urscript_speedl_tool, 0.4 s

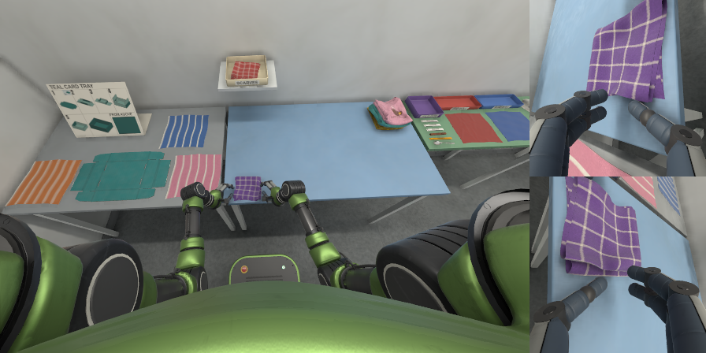R -2 872 399, -53 59 60, -2 -72 70, 24, tips 0 -21 146, 12 20 147, -12 20 147. L -176 882 389, 50 61 62, 2 70 -71, 24, tips 0 21 146, 12 -20 147, -12 -20 147. Base. Camera 1673, 0 88 48, 100 0 0

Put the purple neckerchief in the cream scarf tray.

speedl(in_tool([0.000, 0.000, 0.000, 0.00, 0.00, 0.00]), a=5) # right
rq_move(206) # right
set_thumb([0.000, 0.000, 0.000]) # right
set_index([0.000, 0.000, 0.000]) # right
set_middle([0.000, 0.000, 0.000]) # right
speedl(in_tool([0.013, 0.007, 0.001, 0.00, 0.00, 0.00]), a=5) # left
rq_move(206) # left
set_thumb([0.000, 0.000, 0.000]) # left
set_index([0.000, 0.000, 0.000]) # left
set_middle([0.000, 0.000, 0.000]) # left
set_base([0.000, 0.000, 0.000])
